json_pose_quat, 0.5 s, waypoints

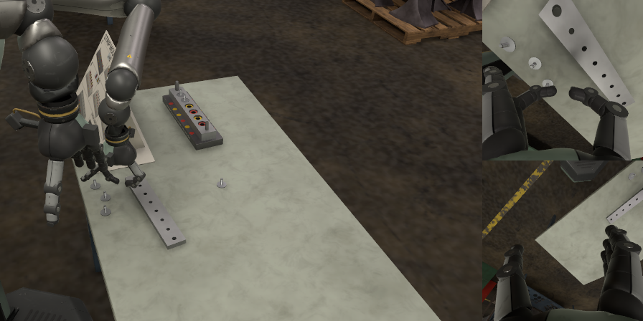R 486 -275 417, 0 0 -100, 0 100 0, 126, tips 0 -75 145, 23 74 147, 0 74 147, -23 74 147. L 392 126 80, 0 0 -100, 100 -10 0, 17, tips 0 19 129, 23 -96 135, 0 -16 131, -23 -101 130. Base. Camera 864 -901 1008, -12 79 -60, 98 19 6
{"right": {"position": [0.486, -0.275, 0.417], "rotation": [0.001, 0.000, -1.000, 0.000], "gripper": 0.126, "thumb": [0.000, -0.075, 0.145], "index": [0.023, 0.074, 0.147], "middle": [0.000, 0.074, 0.147], "ring": [-0.023, 0.074, 0.147]}, "left": {"position": [0.392, 0.126, 0.080], "rotation": [0.001, -0.741, -0.672, -0.002], "gripper": 0.017, "thumb": [0.000, 0.019, 0.129], "index": [0.023, -0.096, 0.135], "middle": [0.000, -0.016, 0.131], "ring": [-0.023, -0.101, 0.130]}, "base": [0.000, 0.000, 0.000]}

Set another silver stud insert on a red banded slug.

{"right": {"position": [0.487, -0.275, 0.417]}, "left": {"position": [0.353, 0.088, 0.048], "rotation": [-0.002, -0.727, -0.687, -0.002], "thumb": [0.000, 0.018, 0.129], "index": [0.023, -0.101, 0.130], "ring": [-0.023, -0.103, 0.128]}}
